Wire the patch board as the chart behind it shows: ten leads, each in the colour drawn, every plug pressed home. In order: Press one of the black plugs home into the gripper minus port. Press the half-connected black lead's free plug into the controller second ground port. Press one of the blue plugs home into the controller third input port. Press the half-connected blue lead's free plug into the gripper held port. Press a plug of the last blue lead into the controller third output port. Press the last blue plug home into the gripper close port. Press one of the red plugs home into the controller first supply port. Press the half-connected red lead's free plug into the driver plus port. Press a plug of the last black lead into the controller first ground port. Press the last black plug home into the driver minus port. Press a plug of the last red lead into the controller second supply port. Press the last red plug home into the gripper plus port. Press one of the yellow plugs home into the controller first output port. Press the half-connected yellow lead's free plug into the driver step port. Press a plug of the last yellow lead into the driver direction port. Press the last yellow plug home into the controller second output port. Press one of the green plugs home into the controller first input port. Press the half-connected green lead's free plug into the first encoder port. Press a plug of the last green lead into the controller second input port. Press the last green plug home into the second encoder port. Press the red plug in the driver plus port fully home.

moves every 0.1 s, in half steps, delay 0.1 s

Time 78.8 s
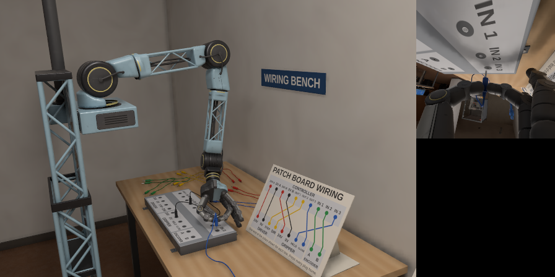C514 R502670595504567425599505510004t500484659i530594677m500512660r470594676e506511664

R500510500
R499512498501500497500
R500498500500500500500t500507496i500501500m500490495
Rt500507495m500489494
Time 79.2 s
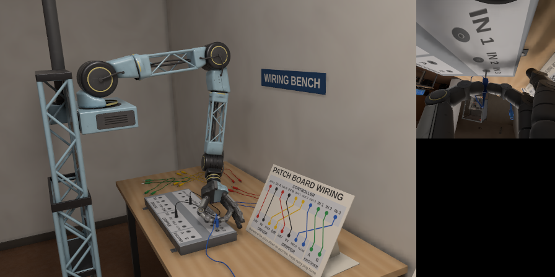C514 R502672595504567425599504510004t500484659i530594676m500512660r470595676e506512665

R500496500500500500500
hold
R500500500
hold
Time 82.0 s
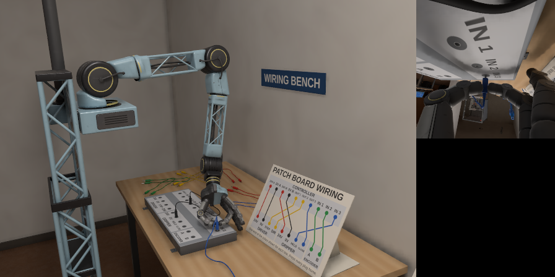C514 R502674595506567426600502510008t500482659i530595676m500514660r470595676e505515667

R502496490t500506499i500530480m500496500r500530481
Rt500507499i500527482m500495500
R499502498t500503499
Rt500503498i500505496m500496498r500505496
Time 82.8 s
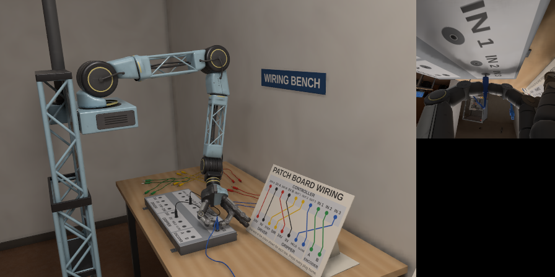C514 R502674593506566425600502510005t500485657i530619662m500513658r470615665e506516666

R501516502t500517490i500492506m500473483r500495504e503514497
R501520502t500516491i500492506r500498501e504520494
R501522502t500517490i500492505
R501524502i500492505
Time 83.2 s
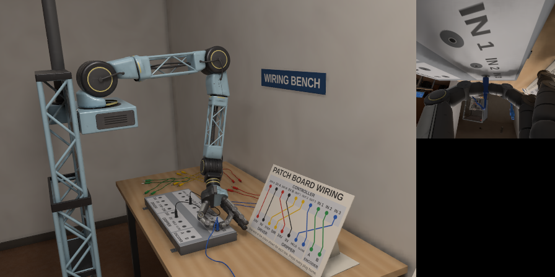C514 R502676593506567426600502509005t500485656i530610669m500513659r470608670e506517665

R501520502r500495503
R501522502i500494503r500494504
hold
Ri500495502
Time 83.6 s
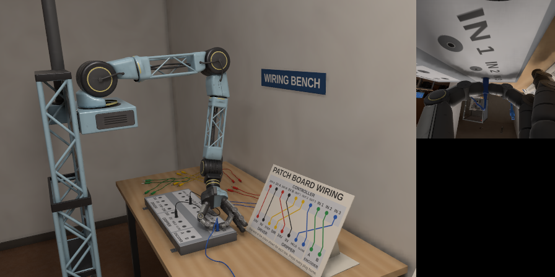C514 R502676593506566425600501509005t500485656i530602673m500513658r470604672e506518665

R503500501i500495502
Ri500495502r500501499
R502504499
hold
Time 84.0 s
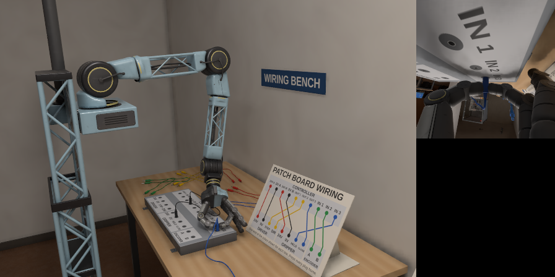C514 R502676593506567426600502510005t500485657i530596676m500513659r470603673e506517666

Rr500498501
hold
R500500500i500499501r500496502
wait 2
Rr500498501
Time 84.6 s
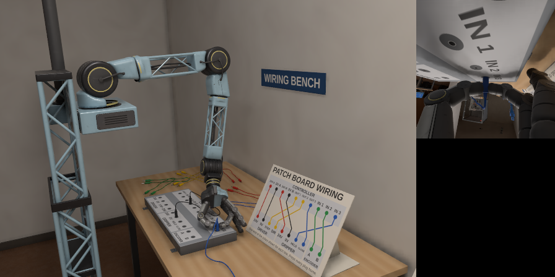C514 R502676593506567426600502510005t500485657i530595676m500513659r470600674e506517666

Rt500511494m500483490
Rt500502499m500496499r500501500
Rt500499500m500499500
Rm500501500
Rt500500499
Rt500500499r500499500
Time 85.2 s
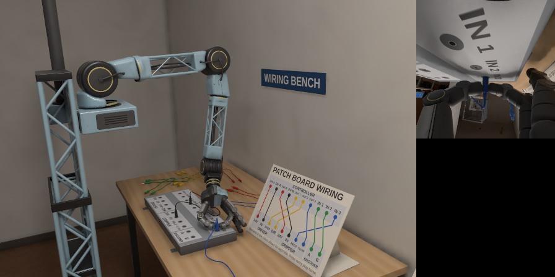C514 R502676593506567426600502510008t500482657i530595677m500514660r470601674e506517666

Rt500497500m500502500
Rt500497500m500503500
hold
Rm500501500
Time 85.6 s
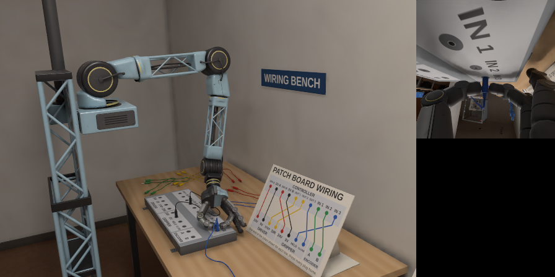C514 R502676593506567426600502510013t500480657i530595677m500517660r470599675e506517666

Rt500501500i500509495r500507496
Rt500500501i500517491m500501500r500515490
R500494504i500520488r500516490
R498482516i500516489r500516489
R499462527504500500500i500512490r500511491e490452511
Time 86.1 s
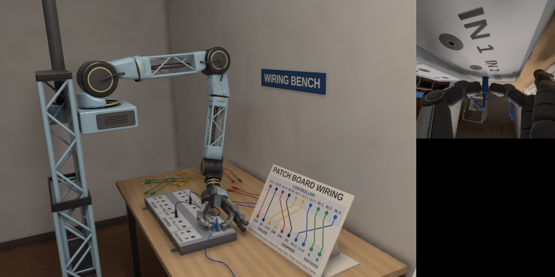C514 R502676593506567426600502510015t500480658i530610669m500518660r470612667e506517666

R499440529516500502500i500510492r500507494e486410504
R497426528528500503500r500504496
R497418519530502504500r500503497
R499412507526506504500i500501499r500505496
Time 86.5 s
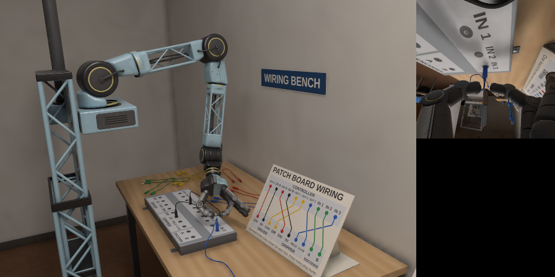C514 R502664599506574433599502510015t500479658i530624658m500518660r470621661e503500666

R503410497523508503500r500503497
R504416485522516501500
R507428466519528498500r500505496
R511438454514536498500r500505496
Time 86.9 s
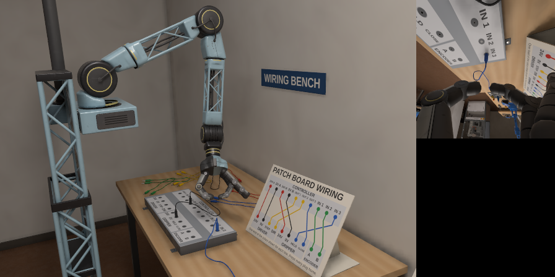C514 R502646600501585447600501505015t500479658i530624657m500518660r470620661e500474653

R513452449516540497500e498434374
R512470447518542497500r500501499e497452383
R512482447519544494500e497466383
R512486447520546491500e496470380
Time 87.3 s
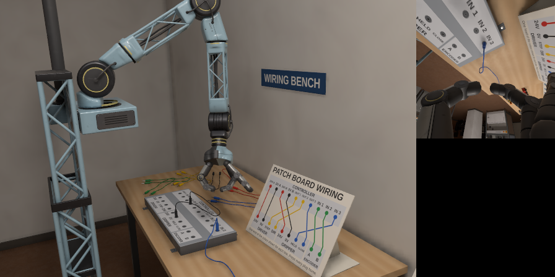C514 R504636590491591459598500478015t500479658i530625657m500518660r470624658e499460629

R510488443521548489500r500502498e491474379
R509490441521548489500e485478380
R509492441520550485500e481480380
R511492441518552481500e475482382
